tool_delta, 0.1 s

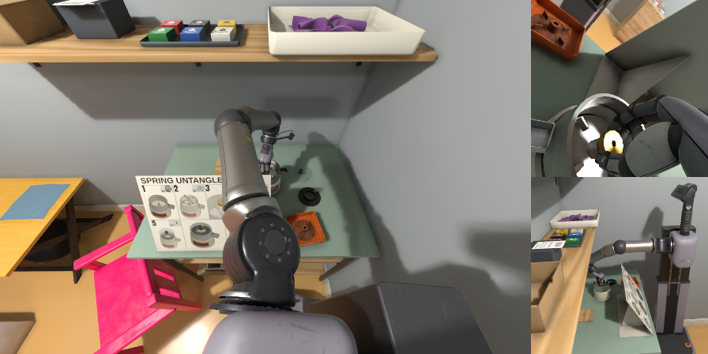R 8 577 497, 1 100 0, -32 0 -95, 21, tips 14 23 104, 20 56 105, 6 57 104, -8 34 50. Base. Head -86 52. Camera 693, 0 79 62, 100 0 0

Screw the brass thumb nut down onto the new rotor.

R500501500499500573485t500511497i499496499m500496499r500500498 B500500500
